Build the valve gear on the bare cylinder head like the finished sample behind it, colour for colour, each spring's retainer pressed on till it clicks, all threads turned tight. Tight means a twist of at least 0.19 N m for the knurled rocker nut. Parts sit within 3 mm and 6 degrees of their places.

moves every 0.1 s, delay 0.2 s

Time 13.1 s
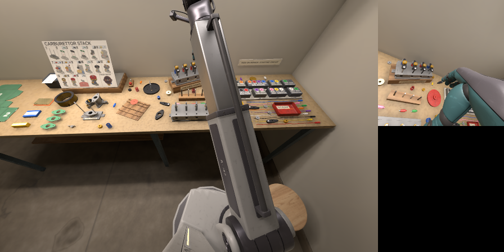C555 R513571410501600501534499594093t515490622i521603619m504605623r487605619l472601598e513535362

R502500500
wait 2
R501500501e499499500
Re499499500
Re499499500
R502501500e501500500
Re501499499
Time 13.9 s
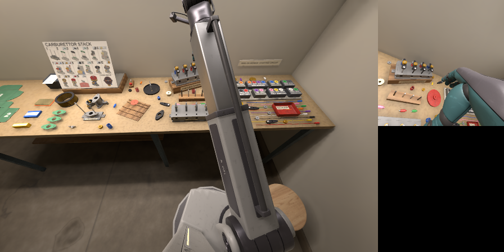C555 R510570405501600501534499594093t515490622i521603619m504605623r487605619l472601598e510534358

Re500499499
Re500499500
Re499499500
R501500501e500498500
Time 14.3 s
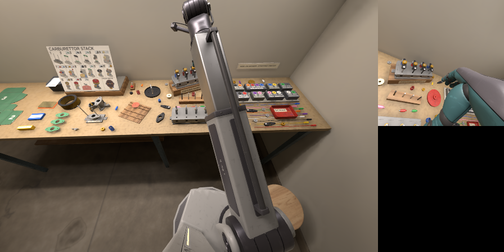C555 R511581405501600501534499594093t515490622i521603619m504605623r487605619l472601598e511545356

Re499498500
Re500498499
Re500498499
R502500500e500498499
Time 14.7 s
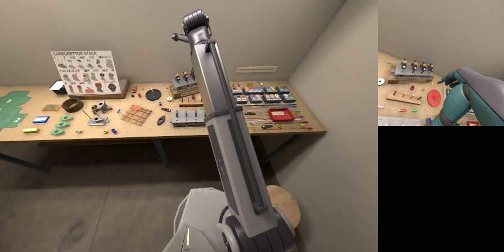C555 R511587411501600501535499594093t515490622i521603619m504605623r487605619l472601598e511549362

Re500497499
Re500497499
Re499497499
Re500497499
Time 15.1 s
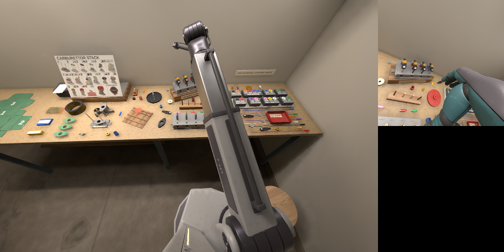C555 R514596412501600501534499594093t515490622i521603619m504605623r487605619l472601598e515557363

Re499498499
Re499498499
R501499500e499498499
Re500497499
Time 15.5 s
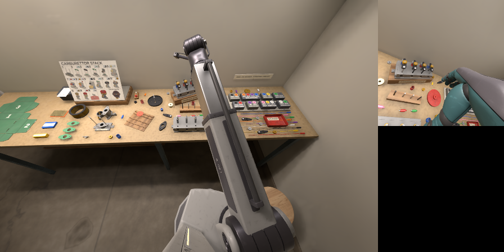C555 R514603410501600501534499594093t515490622i521603619m504605623r487605619l472601598e514563360

hold
R502499501
hold
hold
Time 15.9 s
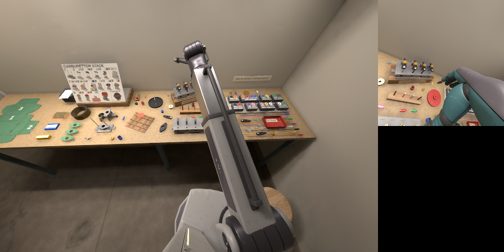C555 R511610409501600501533499594093t515490622i521603619m504605623r487605619l472601598e512570359

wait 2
Rr500498501
Ri501500500m501500500r500479503l501492504
Ri502500500m502500500r500454495l502470507
Ri502500500r503437471l507443493
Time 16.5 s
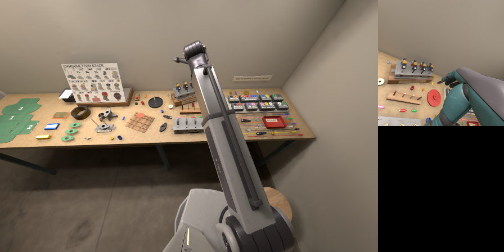C555 R512610409501600501533499594093t515490622i521603619m504605623r487605620l472601598e512570359

Rr504452462l509443472
Rr503474465
Rl504487478
hold
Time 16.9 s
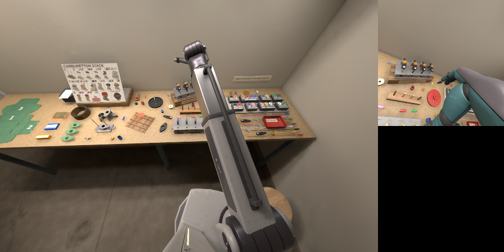C555 R512610409501600501533499594093t515490622i523603619m506605623r490540598l478545595e512570359

R503502500t500502500i500498501m500498500r500499497l502499494
R510512500500497500500t500506500i500495502m500494500
R519523500500494500500t500509500i500493502m500491500
R526532500500491501500t500510500i500491502m500490500l501500500
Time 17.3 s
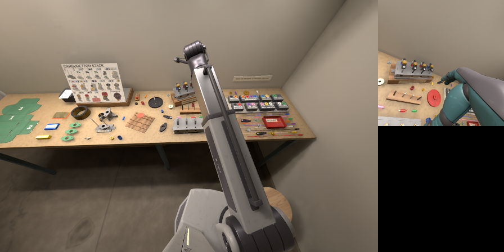C555 R512611409501600501533499594093t515491622i523603619m506605623r491531579l481532572e513570359

R531539499500489501500t500510500i500490502m500490500
R532542499500489500500t500511500m500489500
R532543499500488500500t500511500i500492501m501489500
R532542500500488501500t500509500i500491501m501489500
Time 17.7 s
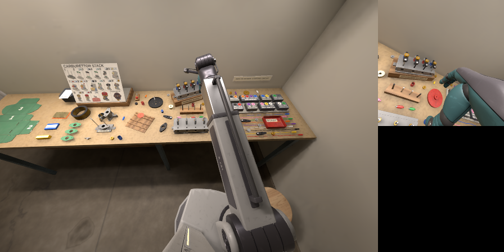C555 R522624409500600501521499598076t515502622i523593622m506593623r491531579l482532571e525582358

R532541500500489501500t500506500i500490500m500494500
R531543499500488500500t500505500i500496500m500495500
R529544499500488500500t500505500i500498500m500496500
R527545499500489500500t499500500i500496500
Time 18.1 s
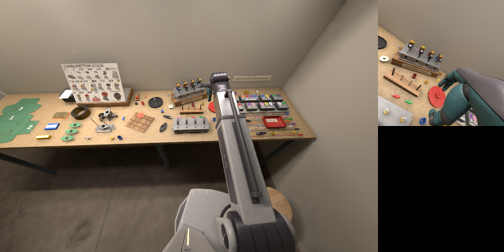C555 R535643409500600500503500600052t515514622i523581623m507580623r491531579l482532571e540598357

R525545500500489500500t499500500
R523548500500488500500t500501500
R519549499500488500500t500499500m500499500r500500499
R514548499500489500500t501507499i500496500m500496499r500500497l501500499
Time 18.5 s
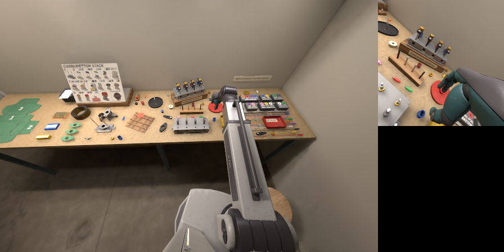C555 R547663409500600500485500599045t515516622i523577623m507576623r491531579l482532571e554614357

R510546500500490501500t500501500i501500500m499500500r500500499l500501500
R506537500500493500500t500501500m500501500
R503525500500497500500i500502500l500500501
R501513500
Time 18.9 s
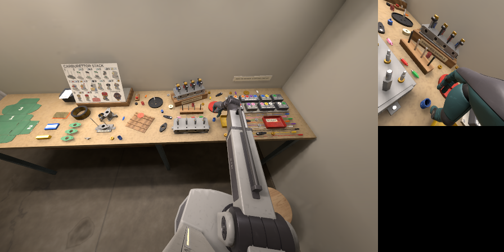C555 R553685408500600500468500595039t515520622i524574623m506574623r491531578l482532570e563633359

hold
hold
hold
hold
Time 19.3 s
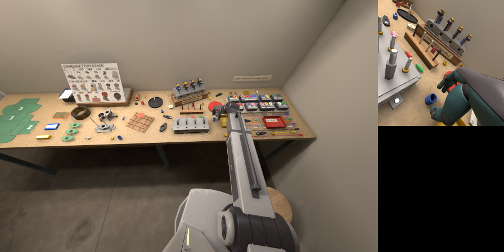C555 R553692408500600500465500594042t515519622i524576623m506576623r491531578l481532570e564639359

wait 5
R502499501
hold
R501500500
hold
R501500500t500501500i500499500
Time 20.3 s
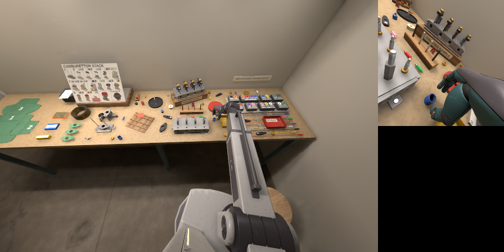C555 R554692408500600500465500594042t515519622i524576623m506576623r491531578l481532570e564638360

R500502500t500505500i500496500m500496500
R498505499t500506500i500495500m500495500
R497509499500499500500t500505500i500495500m500495500
R498514499t500505500i500495500m500495500
R500515500t500504500i500495500m500495500
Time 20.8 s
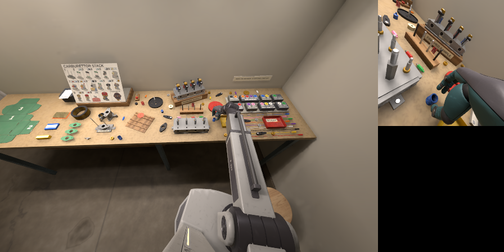C555 R553694408500600500465500594033t515524622i524572623m506572623r491531578l481532570e563639359

R501511500t500504500i500494500m500495500
R501505500t500505500i500494500m500495500
Rt500505500i500494499m500495500
Rt500502500i500497500m500495500
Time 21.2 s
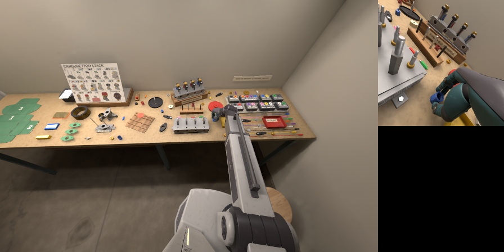C555 R552699408500600500464500593022t515528622i524565623m506566623r491531578l481532570e563644359

Rt500505498m500498499
Rt501513496i499495499m500496498r500499496l501500498
Rt502519493i499491498m499493496l502499496
Rt502518493m499491496r500499496
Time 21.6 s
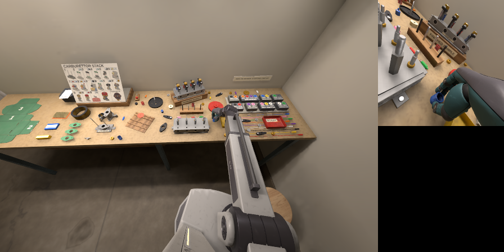C555 R552699408500600500464500593018t515530622i524563623m507563623r491531578l481532570e563644359

Rt502518493i498489497m499490496r500499496l502500496
Rr500499496l502500496
R501496500r500499496l501500496
R501490500r500499496l501499496
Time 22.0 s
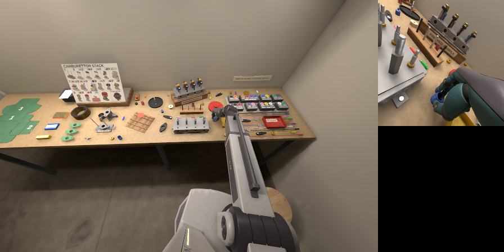C555 R552699408500600500464500593015t515532622i524562623m506563622r491530574l483531565e563644359

R501481500500498500500r500499496l501500496
R501474501500493500500r500499496
R499466500500488500500r500499496l500500498
R496456499500485501500r500500496l500500498
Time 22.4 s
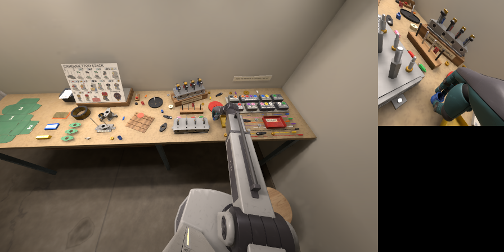C555 R552693408500600500462500592015t515532622i524562623m505563622r491529569l484531559e563640359

R492452497500483501500
R487452495500482500500
R479462493500483500500r500500497
R470476490500484501500
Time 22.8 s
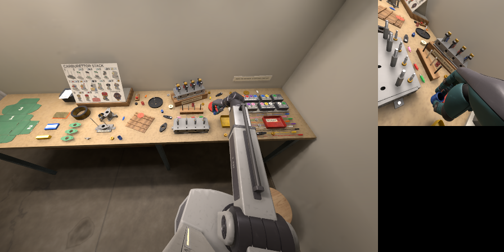C555 R549674407500600500442500581015t515532622i524562623m505563622r492528566l483531557e565626362

R465491488500485501500
R463504487499485501500
R471513490499487501500
R485519495500491500500
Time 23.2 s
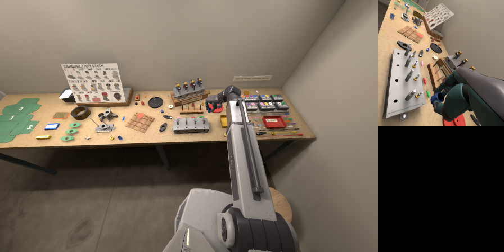C555 R535666402500600500424500565015t515532622i524562623m505563622r492528565l483531556e559616362

R495516498500496501500
R499507500500498501500
hold
hold
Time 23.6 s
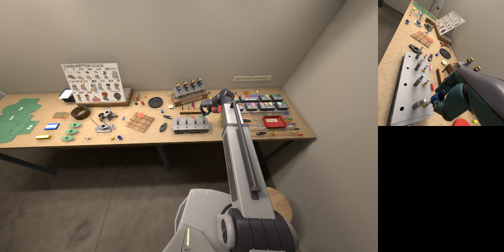C555 R529672400500600500417500555015t515532622i524562623m505563622r492528565l483531556e553622363

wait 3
R502503499
R503508498
R502514499
R501519500
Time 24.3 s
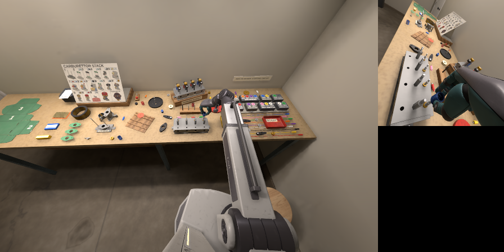C555 R529673400500600500416500555015t515532622i524562623m505563622r492528565l483531556e553622363

R501520500
R501519500
R501514500
R501509500
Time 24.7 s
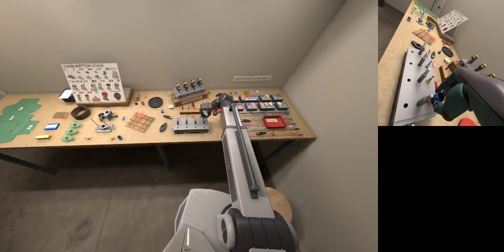C555 R529680399500600500416500555015t515532622i524562623m505563622r492528565l483531556e553629362

R502506501
R502504500
R501503500
R501502500
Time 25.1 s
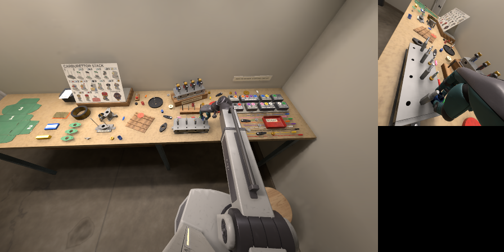C555 R529686399500600500416500555015t515532622i524562623m505563622r492528565l483531556e554633363

hold
hold
R501500500t502513496i498492498m500493498
Rt501505498i499497499m500498499r500500499
Rt500499500i500501500m500501500r500500501
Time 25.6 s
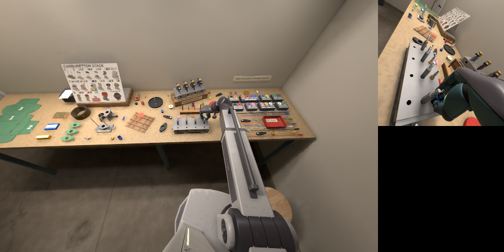C555 R529687399500600500416500555015t515532622i524562623m505563622r492528565l483531556e554634363

R501499500r499500500
R501496500i500501500m500501500r500500499
R501490500t500499500m500501500r500500499
R502479500t500497500i500503500m500503500
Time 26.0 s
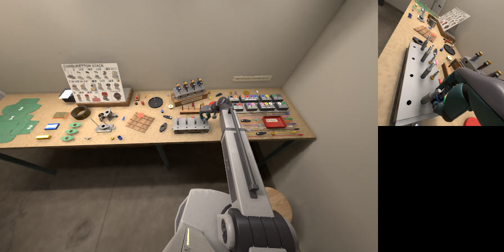C555 R529687399500600500416500555019t515530622i524563623m505564623r492528566l483531556e553634363

R502471500t500494500i500506500m500505500r500500503l500500503
R501479501t500496500r500501505l500500505
Rm501503500r500501505l499501510
Rl499500506
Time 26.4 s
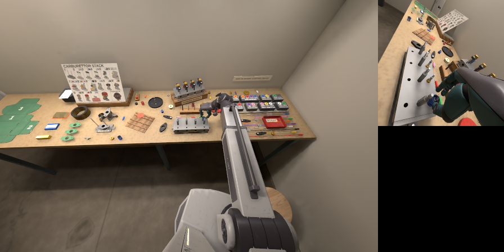C555 R529680399500600500416500555023t515528622i524565623m505567623r492528566l483531556e554627362

Rr500501503
R501499500t501499500i500502500m500501500r500501503l500501502
R501493500t501495500i500505500m500505500r500501503l501501502
R499487500i500506500m500505500r499502505l500501506
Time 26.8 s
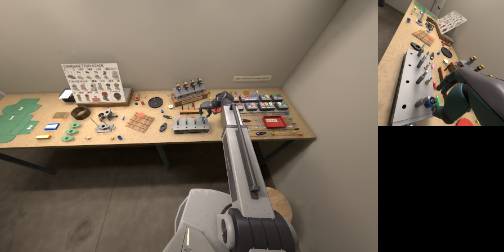C555 R529677399500600500416500555031t514525622i524570623m506570623r492529572l482531565e553626363

R489485502t500496500i500504500m500504500r499501503l500501502
R477485504500501500500r500501502l500501502
R465489504l500501502
R455493504l500500502
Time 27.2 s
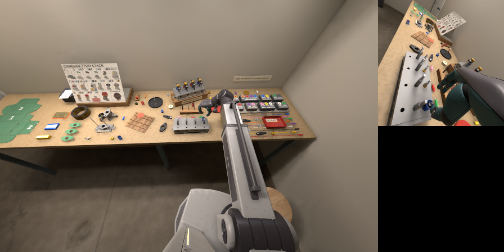C555 R526672400500600500416500555040t515520622i524576623m506575623r491531577l482532569e551622363

R450497505
R449499504500501500500
R449500501
R449500500500501501500
